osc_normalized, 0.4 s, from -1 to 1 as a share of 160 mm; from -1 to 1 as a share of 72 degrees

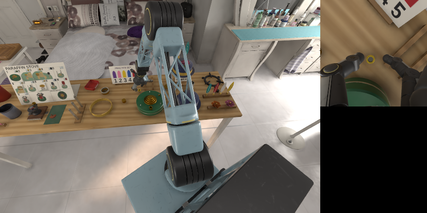R 798 -174 52, 32 4 -95, 23 -97 4, 44, tips 0 -35 176, 30 125 157, 0 33 178, -30 125 157. Base. Camera 1 160 871, 50 -35 -79, -57 -82 0

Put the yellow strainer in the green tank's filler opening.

[-0.048, 0.008, -0.115, -0.001, -0.021, 0.033, 0.42, 0.000, 0.000, 0.000, 0.000, 0.000, 0.000, 0.000, 0.000, 0.000, 0.000, 0.000, 0.000, 0.000, 0.000, 0.000]
